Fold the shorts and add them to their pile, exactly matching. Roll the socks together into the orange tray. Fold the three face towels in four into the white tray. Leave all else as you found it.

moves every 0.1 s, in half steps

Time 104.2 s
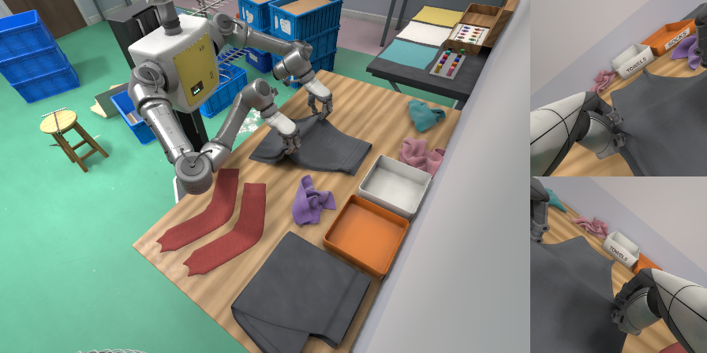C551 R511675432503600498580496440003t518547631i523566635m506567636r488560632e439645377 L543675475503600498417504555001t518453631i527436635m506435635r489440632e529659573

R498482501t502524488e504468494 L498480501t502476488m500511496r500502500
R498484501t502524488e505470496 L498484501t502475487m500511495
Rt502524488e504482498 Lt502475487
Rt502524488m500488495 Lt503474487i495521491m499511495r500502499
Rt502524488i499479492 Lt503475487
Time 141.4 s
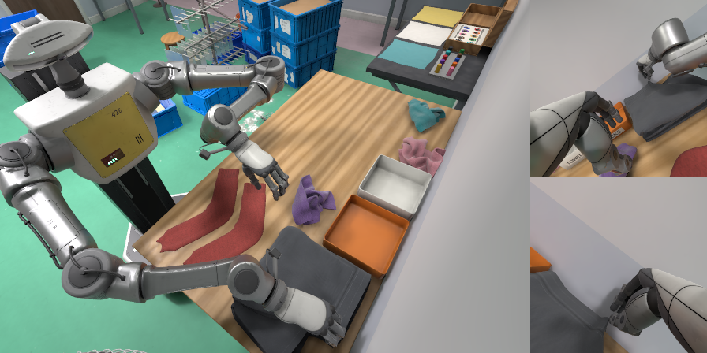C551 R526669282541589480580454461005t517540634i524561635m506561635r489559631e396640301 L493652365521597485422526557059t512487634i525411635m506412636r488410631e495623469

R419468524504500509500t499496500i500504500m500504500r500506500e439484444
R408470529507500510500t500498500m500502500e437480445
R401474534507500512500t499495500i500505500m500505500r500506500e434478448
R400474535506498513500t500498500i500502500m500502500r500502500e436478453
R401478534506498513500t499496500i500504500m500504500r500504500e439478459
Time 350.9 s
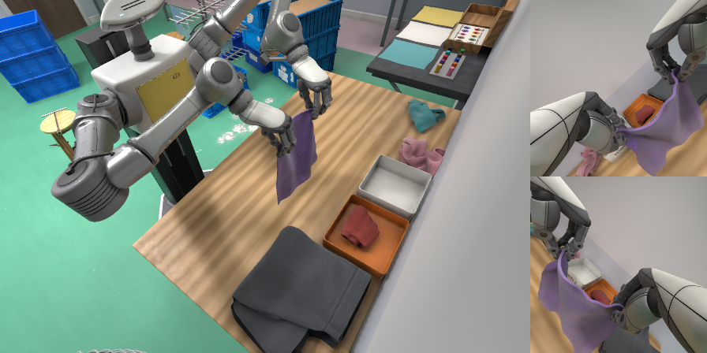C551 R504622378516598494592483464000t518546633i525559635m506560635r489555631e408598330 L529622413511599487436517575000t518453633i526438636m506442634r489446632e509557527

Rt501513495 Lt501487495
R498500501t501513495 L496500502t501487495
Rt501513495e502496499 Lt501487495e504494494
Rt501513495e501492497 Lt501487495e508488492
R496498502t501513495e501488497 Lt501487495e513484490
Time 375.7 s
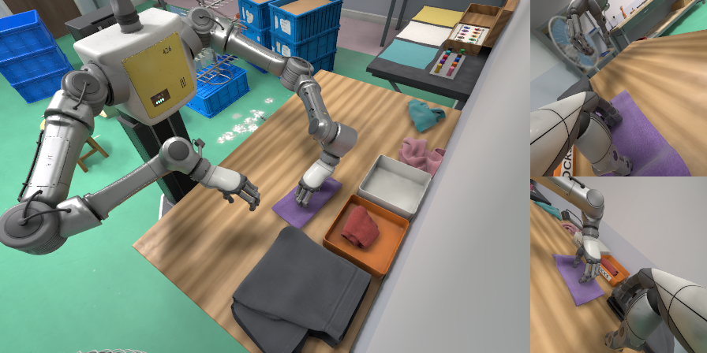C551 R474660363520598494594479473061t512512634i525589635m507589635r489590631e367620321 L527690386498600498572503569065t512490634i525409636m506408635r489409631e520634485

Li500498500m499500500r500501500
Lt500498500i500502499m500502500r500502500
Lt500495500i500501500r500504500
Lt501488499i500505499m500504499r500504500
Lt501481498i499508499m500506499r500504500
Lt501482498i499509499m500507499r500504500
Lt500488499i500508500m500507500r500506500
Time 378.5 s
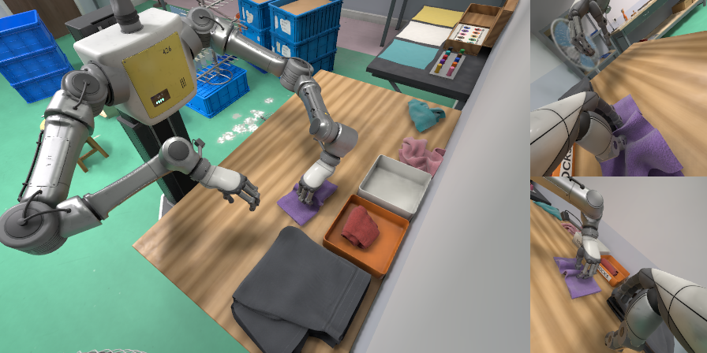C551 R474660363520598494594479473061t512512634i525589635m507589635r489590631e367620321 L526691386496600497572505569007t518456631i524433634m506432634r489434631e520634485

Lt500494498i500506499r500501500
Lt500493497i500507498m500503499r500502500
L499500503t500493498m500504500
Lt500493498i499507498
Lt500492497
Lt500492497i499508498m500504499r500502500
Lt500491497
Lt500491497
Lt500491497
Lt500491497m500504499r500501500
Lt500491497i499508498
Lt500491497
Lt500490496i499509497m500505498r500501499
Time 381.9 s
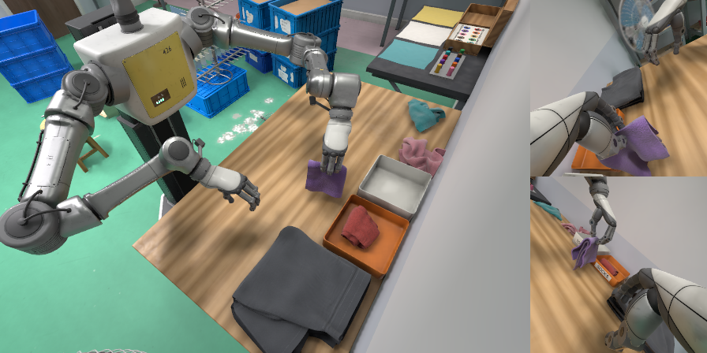C551 R474660363520598494594479473061t512512634i525589635m507589635r489590631e367620321 L539656389499600494521506598005t518456633i525435635m507434635r489439631e528619501

L509492505498486501500t500489496
Lt500489496
Lt500489496
Lt501489496
Lt501489496
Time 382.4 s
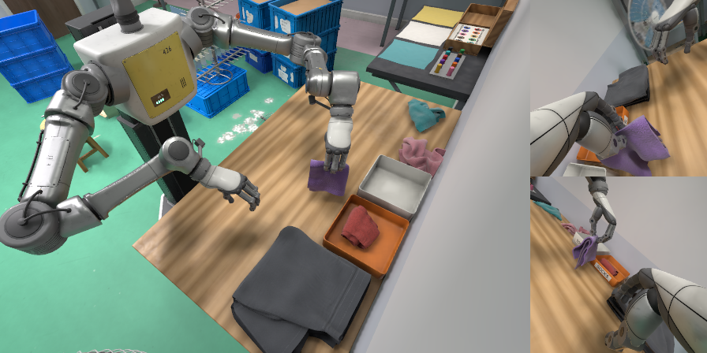C551 R474660363520598494594479473061t512512634i525589635m507589635r489590631e367620321 L541655389499600493513507599005t518456633i525436635m507434635r489439631e528619502

Lt501489496
Lt501489496
L501500502t501489496
Lt501489496
Lt501489496
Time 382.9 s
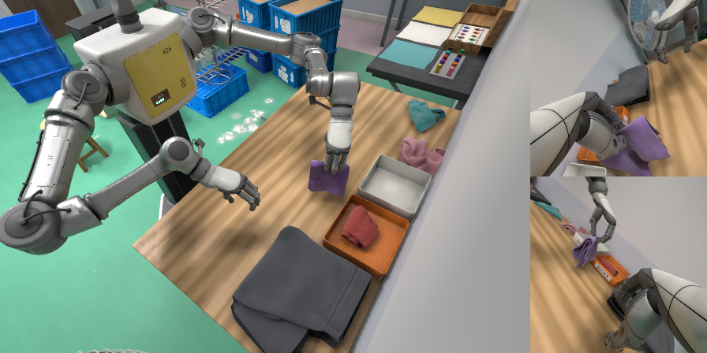C551 R474660363520598494594479473061t512512634i525589635m507589635r489590631e367620321 L541655389499600493513507599005t518456633i525436635m507434635r489439631e528619502

Lt501489496
Lt501489496
Lt501489496
Lt501489496
Lt501489496
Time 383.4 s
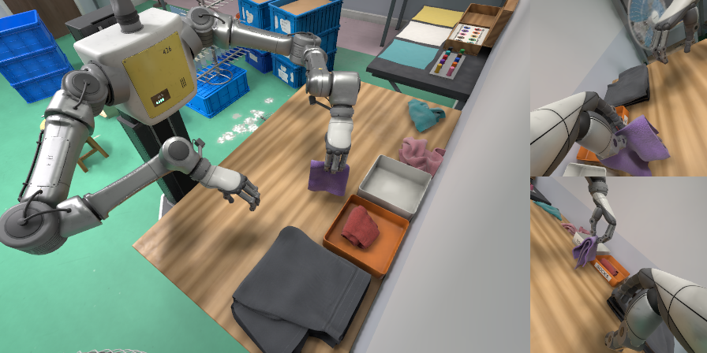C551 R474660363520598494594479473061t512512634i525589635m507589635r489590631e367620321 L541655389499600493513507599005t518456633i525436635m507434635r489439631e528619502

Lt501489496
L504492505497494499500t501489496
L512484508496488500500t501489496
L520476511496482500500t501489496
L523472512493478499500t501489496
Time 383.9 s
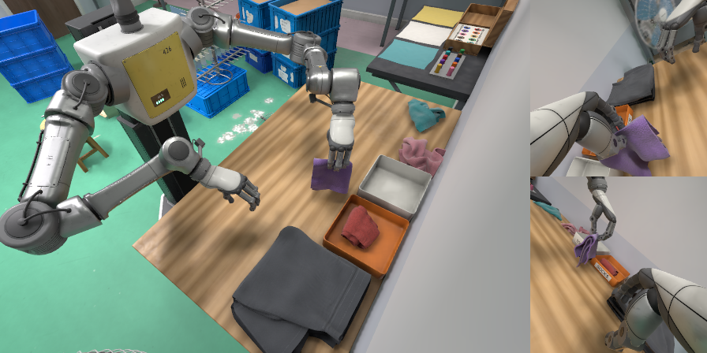C551 R474660363520598494594479473061t512512634i525589635m507589635r489590631e367620321 L544652390499600491506509599004t518456633i525436635m507434635r489439631e528619504

L528468514491474500500t501489496
L532466514491472500500t500489496
L534464514491470500500t500489496
L537468515491468500500t500489496
L538474512490470498500t500489496
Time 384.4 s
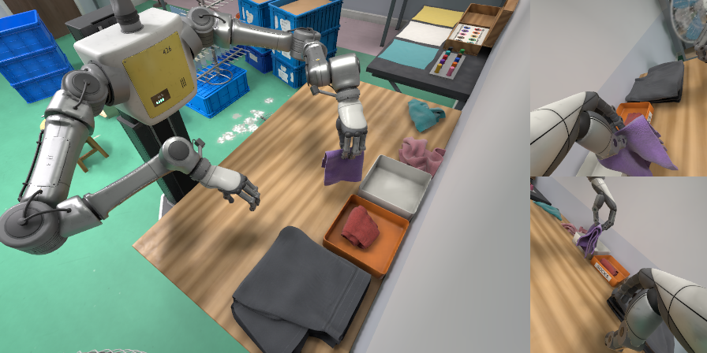C551 R474660363520598494594479473061t512512634i525589635m507589635r489590631e367620321 L553644393503599484480517597004t518456633i525436635m507435635r489439631e529618510

L537482510492472497500t500489496m499505499
L536488508492474497500t500489496
L536492508492474497500t501489496
L538496507491474495500t501489496r500501500
L540496507491472495500t501488496
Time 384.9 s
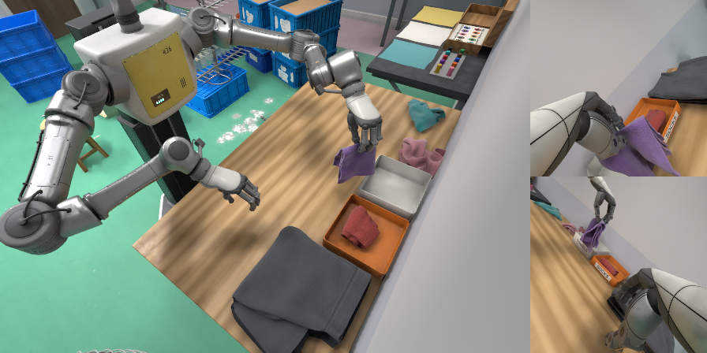C551 R474660363520598494594479473061t512512634i525589635m507589635r489590631e367620321 L563641395510597478458524588004t518456633i525436635m506435635r489439631e528621511

L544496505491472495500t501488496
L545496502492474492500t501489496
L546498502492474492500t501489496m500505498
L546498502492474492500t501488496i498509498
L544498501492476492500t501488496
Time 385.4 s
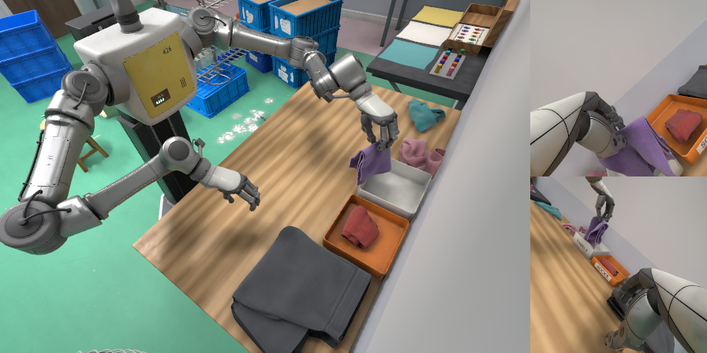C551 R474660363520598494594479473061t512512634i525589635m507589635r489590631e367620321 L575641395519595475442531575003t518456633i525436635m506436635r489440631e527626508

L542498497492478492500t501488495r500501500
L539498494492480492500t501487495i499510497m500506498r500502500
L537498490492482492500t501487495
L536502489492484491500t501487495e494510470
L534506488492486491500t501487495
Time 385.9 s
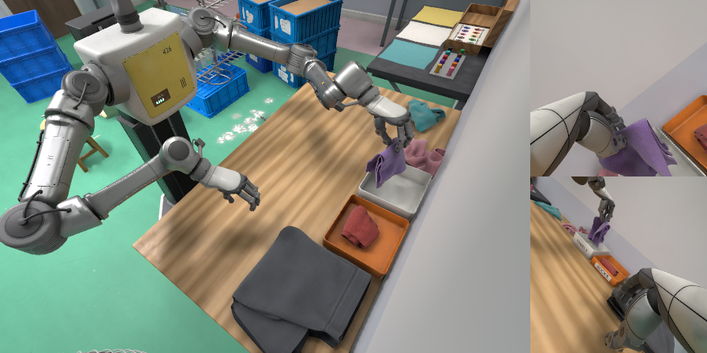C551 R474660363520598494594479473061t512512634i525589635m507589635r489590631e367620321 L587641393530591473431540560003t518456633i525437636m507436635r489442631e525630502

L533512486493488490500t501487495
L532518484493488490500t501487495
L529524485494490492500t501487495
L525526487494492492500t501487495
L520528491494496492500t501487495
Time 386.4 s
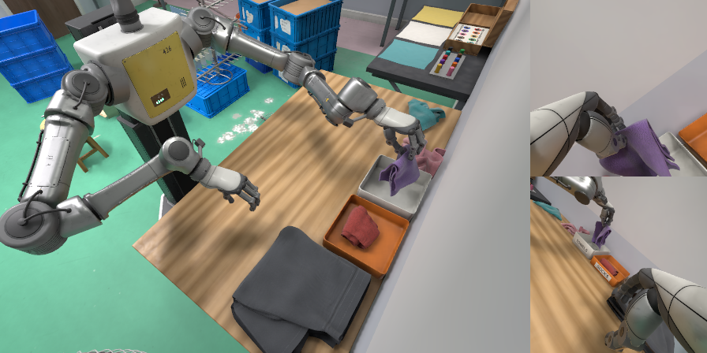C551 R474660363520598494594479473061t512512634i525589635m507589635r489590631e367620321 L596646389540587472429549551003t518456633i526437636m507436636r489442631e522634495

L514530492495498493500t501487495
L513534494496500495500t501487495
L510534493496500495500t501487495
L508532494496500495500t501487495
L505526496t501487495
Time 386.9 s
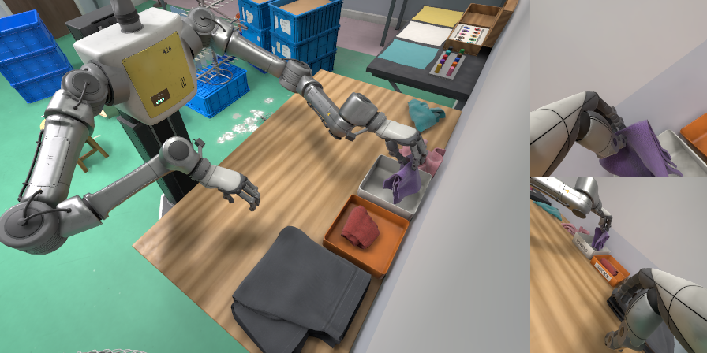C551 R474660363520598494594479473061t512512634i525589635m507589635r489590631e367620321 L600655386543585469431553549003t518456633i526437636m507436636r489442631e519640491

L502516499t501487495
L501504502499500498500t501487495
Lt501487495
Lt501487495
Lt501487495
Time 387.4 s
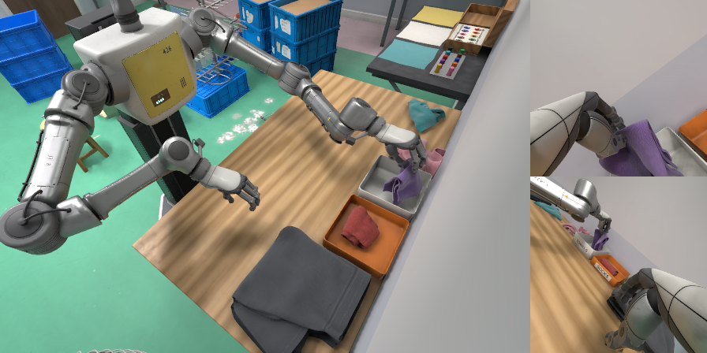C551 R474660363520598494594479473061t512512634i525589635m507589635r489590631e367620321 L600657386544584469432554549003t518456633i526437636m507436636r489442631e518641491

Lt501487495
Lt501487495
L499496503t501487495
Lt501487495
Lt501487495
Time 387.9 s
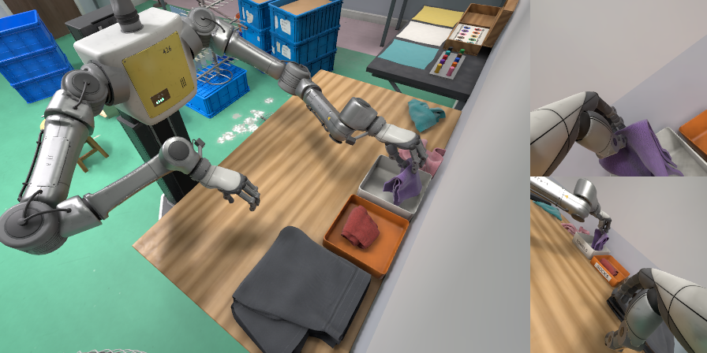C551 R474660363520598494594479473061t512512634i525589635m507589635r489590631e367620321 L601657386544584468432554549003t518456633i526437636m507436636r489442631e518641491

Lt501487495
Lt501487495
Lt501487495
Lt501487495
Lt501487495
Lt501487495
L494484502501502502500t501487495
L489470505504506505500t501487495
L485452506505512507500t501487495
L482446510507516510500t501487495e530444524
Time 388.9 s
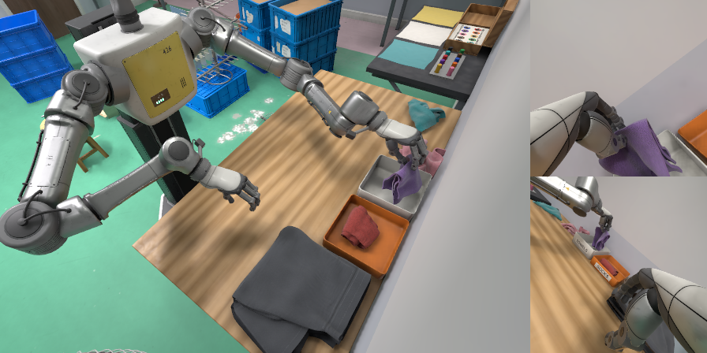C551 R474660363520598494594479473061t512512634i525589635m507589635r489590631e367620321 L599652386541586469432551553003t518456633i526437636m507436636r489442631e520637493

L482446508508518509500t501487495
L480454509508520509500t501487495
L478466505508522509500t501487495
L479476502508524509500t501487495
L477484497508526508500t501487495
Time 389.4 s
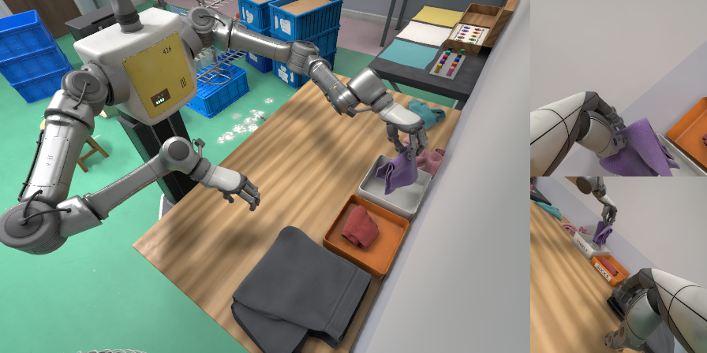C551 R474660363520598494594479473061t512512634i525589635m507589635r489590631e367620321 L593643387528591469440542568002t518456633i525437636m507437635r489442631e527624499

L473486492508528508500t501487495
L469490489509530507500t501487495
L468488486509532507500t501487495
L467490484509534505500t501487495
L468492481509534505500t501487495
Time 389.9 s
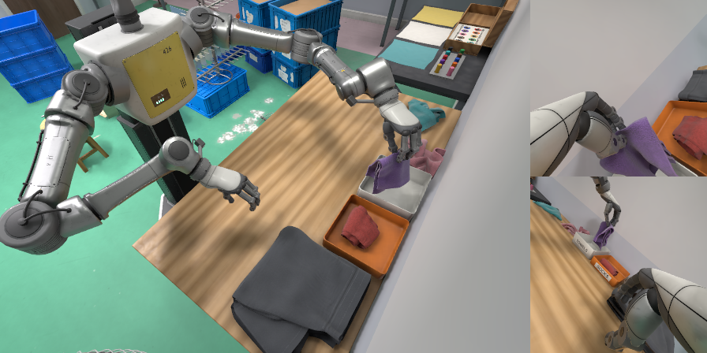C551 R474660363520598494594479473061t512512634i525589635m507589635r489590631e367620321 L586641383515594470459533585002t518456633i525437636m507437635r489442631e529614499

L466494482509534505500t501487495i498510496
L463494481508534503500t501487495
L462494482507534501500t501487495
L459498481507534501500t501487495
L457498477507534501500t501487495
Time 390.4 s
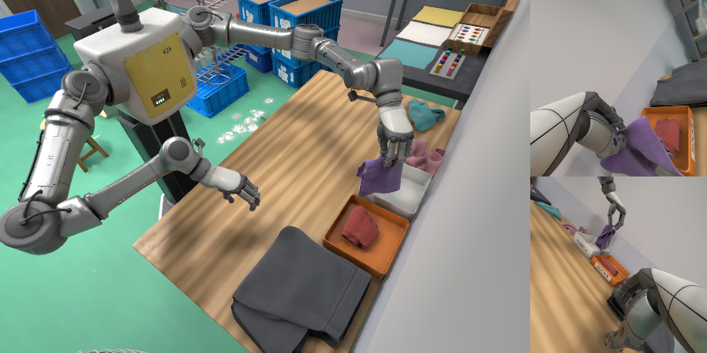C551 R474660363520598494594479473061t512512634i525589635m507589635r489590631e367620321 L576640378504596474486526595002t518455633i525437635m506438635r489442631e529608491

L455500476507534501500t501487495
L452500475508536499500t501487495
L452500475508536499500t501487495
L455500476506534499500t501487495
L458500479504530500500t501487495
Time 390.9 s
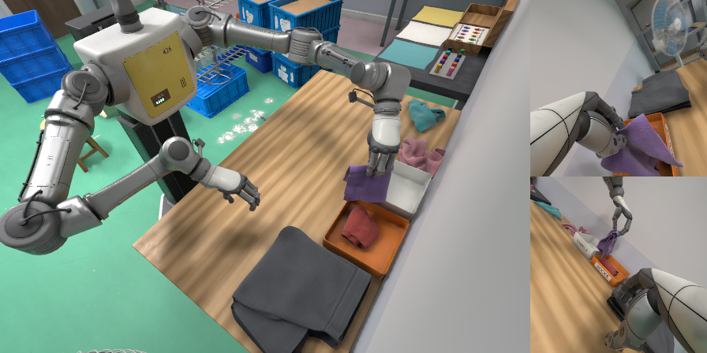C551 R474660363520598494594479473061t512512634i525589635m507589635r489590631e367620321 L565641371497598480517520597001t518455633i525437635m506438635r489442631e525605478

L464500483504524500500t501487495
L473500488504520500500t501487495
L482500493504512500500t501487495
L491498500t501487495
Lt501487495
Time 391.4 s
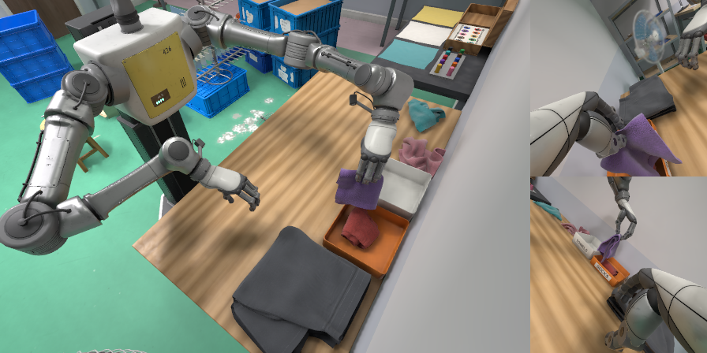C551 R474660362520598494594479473061t512512634i525589635m507589635r489590631e367620321 L559642367494599484531517594001t518455633i525437635m506438635r489442631e522603470

Lt501487495
L498498505t501487495
Lt501487495
Lt501487495
Lt501487495
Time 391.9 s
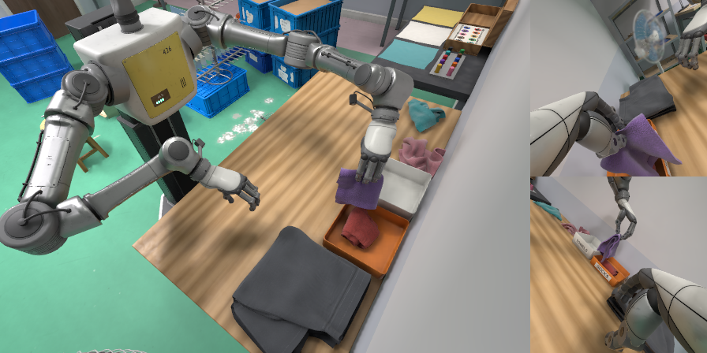C551 R474660363520598494594479473061t512512634i525589635m507589635r489590631e367620321 L559642368494599484530517594001t518455633i525437635m506438635r489442631e522604470

Lt501487495 B502505496
Lt501487495 B506516487
Lt501487495 B512530476
L505500507498502501500t501487495 B517542466
Lt501487495 B521551459
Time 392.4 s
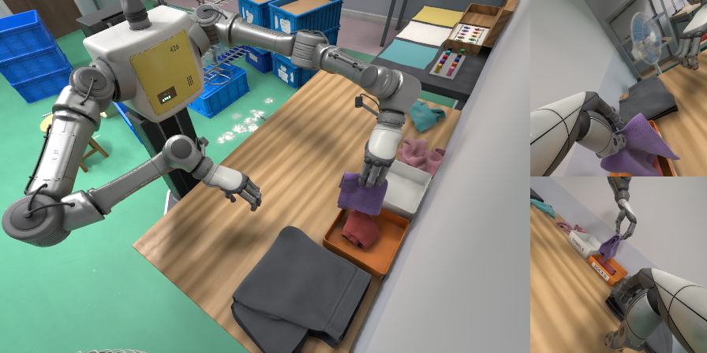C551 R476660363520598494593479469061t512512634i525589635m507589635r489590631e368620328 L560641364494599484535517592001t518455633i525437635m506438635r489442631e531604467

Lt501487495 B523556455
Lt501487495 B523556455
Lt501487495 B521551459
L493496503t501487495 B517543465
Lt501487495 B512531475
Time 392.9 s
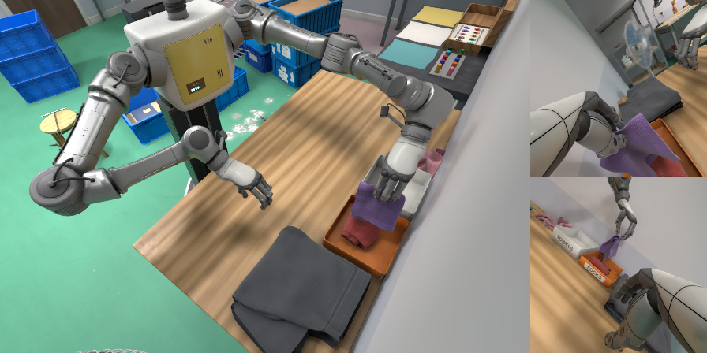C551 R484660365518598490587479455061t512512634i525589635m507589635r489590631e371620347 L568642353491598485549518585001t518455633i525437635m506438635r489442631e553603460

Lt501487495 B506517486
Lt501487495
Lt501487495
Lt501487495
Lt501487495
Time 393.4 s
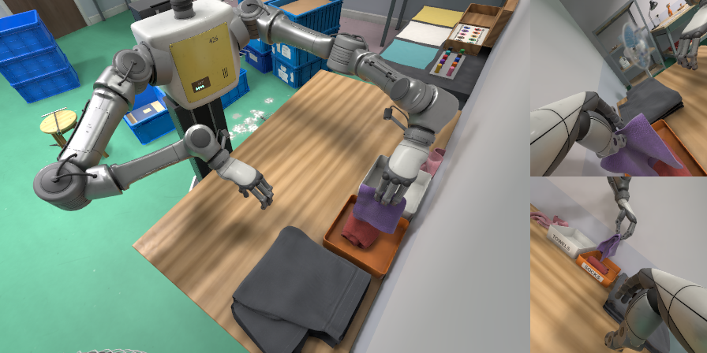C551 R485660365518598490585479452061t512512634i525589635m507589635r489590631e371620350 L568641350491598485552517584001t518455633i525437635m506438635r489442631e557604458

Lt501487495
Lt501487495
Lt501487495
Lt501488495
Lt501488495
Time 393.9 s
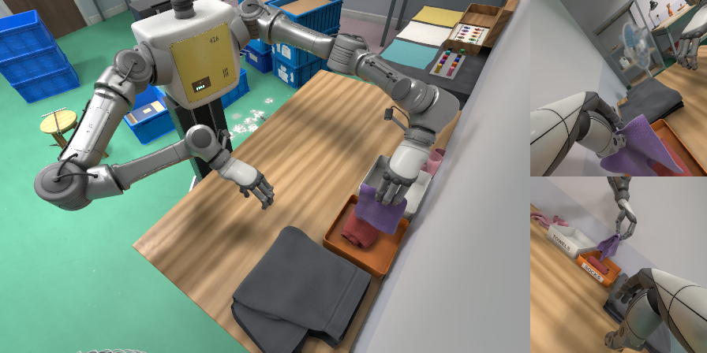C551 R485660365518598490585479452061t512512634i525589635m507589635r489590631e371620350 L569642350491598485552517584001t518455633i525437635m506438635r489442631e557604458

Lt501487495
Lt501487495
Lt501487495
Lt501488495
Lt501488495
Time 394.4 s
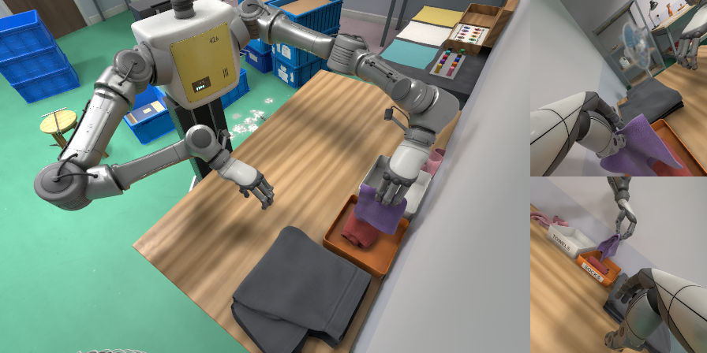C551 R485660365518598490585479452061t512512634i525589635m507589635r489590631e371620350 L568642350491598485552517584001t518455633i525437635m506438635r489442631e557604458

Lt501487495
Lt501487495
Lt501487495
Lt501487495
Lt501487495
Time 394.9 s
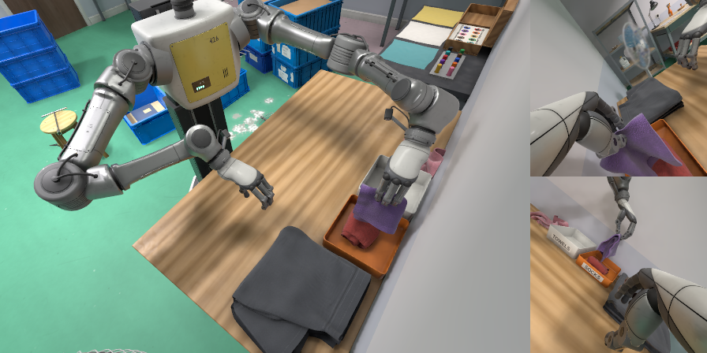C551 R485660365518598490585479452061t512512634i525589635m507589635r489590631e371620350 L568642350491598485552517584001t518455633i525437635m506438635r489442631e557604458

Lt501487495
Lt501487495
Lt501487495
Lt501487495
Lt501487495
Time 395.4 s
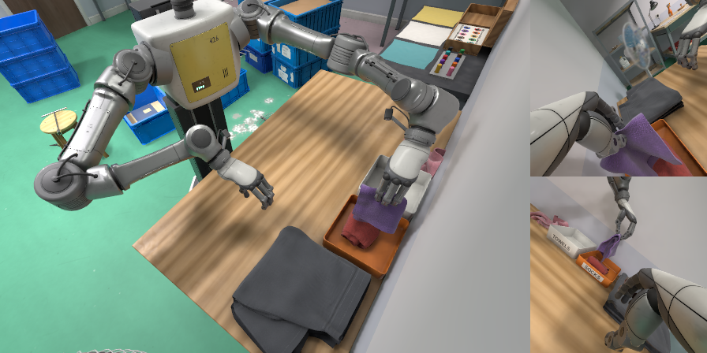C551 R485660365518598490585479452061t512512634i525589635m507589635r489590631e371620350 L568642350491598485552517584001t518455633i525437635m506438635r489442631e557604458

Lt501487495
L498498505t501487495
L502506510500502500500t501487495
L509516516500504500500t501487495
L516524521500506500500t501487495
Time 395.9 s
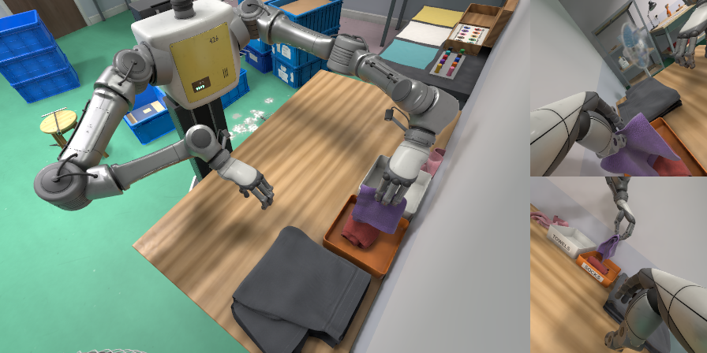C551 R485660365518598490585479452061t512512634i525589635m507589635r489590631e371620350 L569643352490598486553517583001t518455633i525437635m506438635r489442631e557604459

L517528525500508500500t501487495
L517528525t501487495
L517528525500504500500t501487495
L515526524t501487495
L513524525498502501500t501488495
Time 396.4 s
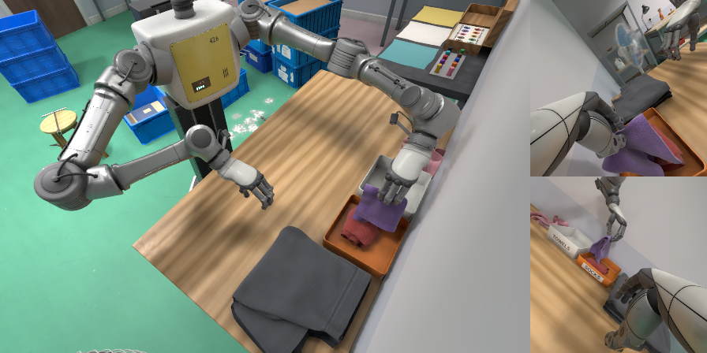C551 R485660365518598490585479452061t512512634i525589635m507589635r489590631e371620350 L574650356490598486557517580001t518455633i525437635m506438635r489442631e558608461

L512522523t501488495
L512522523496500502500t501487495
L512522523496500502500t501487495
L514520527497500503500t501488495
L515516529497500503500t501488495
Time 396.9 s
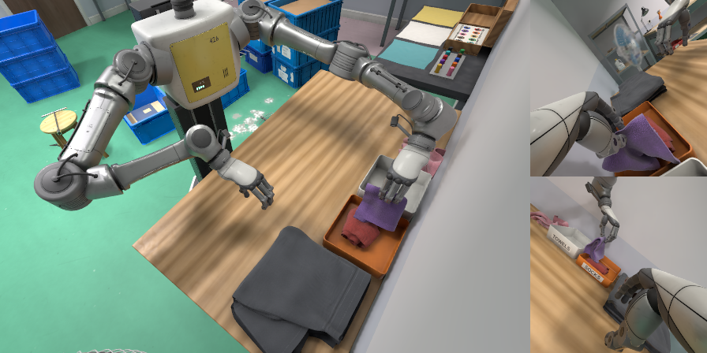C551 R485660365518598490585479452061t512512634i525589635m507589635r489590631e371620350 L578657362488598483557520580001t518455633i525437635m506438635r489442631e561614467

L515514530t501488495
L519512533498500501500t501488495
L522512536498500501500t501488495
L522510536496500502500t501487495
L522510536t501487496e510502518
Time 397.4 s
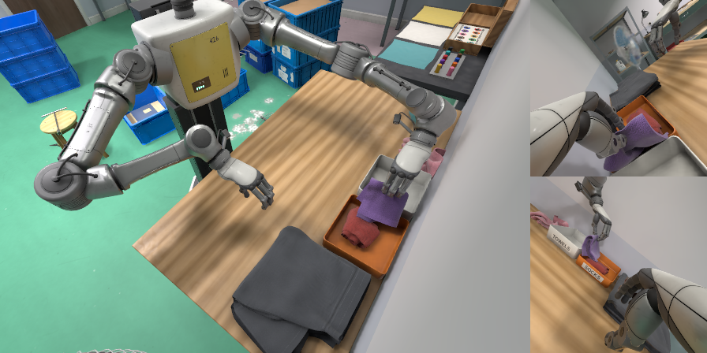C551 R485660365518598490585479452061t512512634i525589635m507589635r489590631e371620350 L583661369487597482556522580001t518455633i525437635m506438635r489442631e565618474

L521510534t501488495
L521512534499500503500t501488495
L518512531t501488495
L517510530498500501500t501488495
L517510530498500501500t501488495
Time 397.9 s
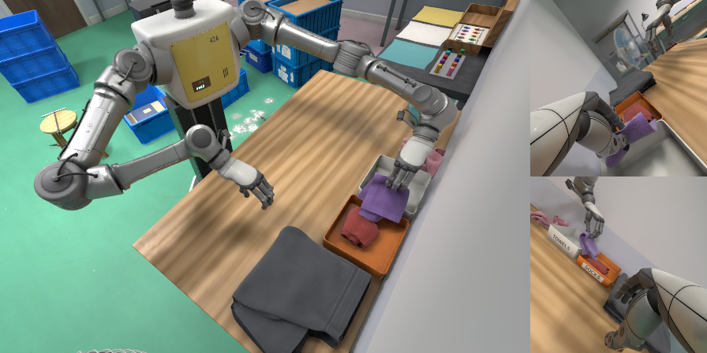C551 R485660365518598490585479452061t512512634i525589635m507589635r489590631e371620350 L589664377486597480556525579001t518455633i525436635m506438635r489442631e567619480

L517512530496500502500t501488495
L516512526t501488495
L514512527498500501500t501488495
L514514527499500503500t501488495
L516514526t501488495
